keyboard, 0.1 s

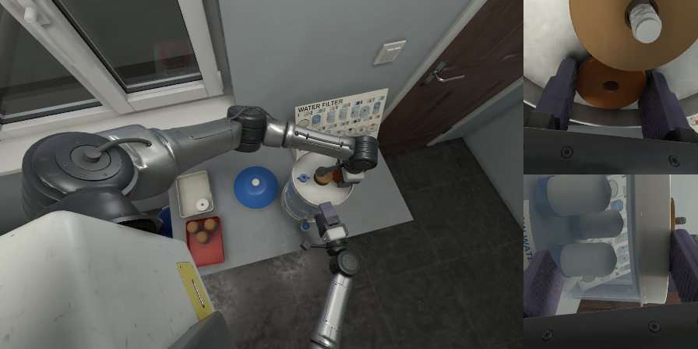R 208 762 158, -24 17 96, -4 -98 17, 94. L 276 724 276, 0 100 0, -4 0 100, 56. Base. Head 60 69. Camera 1819, 0 93 36, 100 0 0

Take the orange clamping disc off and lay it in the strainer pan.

L> z12
